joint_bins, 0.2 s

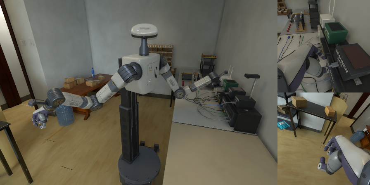R joints -44 15 103 109 8 -106 87, -190 -694 241, 4 -33 -94, -99 -13 0, 11, tips 17 28 106, 17 66 108, 7 43 74, -10 40 66, -21 39 59. L joints 28 15 24 93 -34 -85 89, 565 593 229, 56 24 -79, 40 -92 0, 15, tips 15 -26 125, 15 -68 125, 6 -44 74, -10 -40 66, -21 -39 59. Torso joints 786. Base. Camera 638 -886 719, -54 75 -39, 81 58 -1

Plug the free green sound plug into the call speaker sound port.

128 127 129 130 129 128 128 31 128 128 128 128 128 128 128 128 128 128 128 128 128 128 128 127 129 129 128 129 129 128 40 128 128 128 128 128 128 128 128 128 128 128 128 128 128 128 128 123 145 128
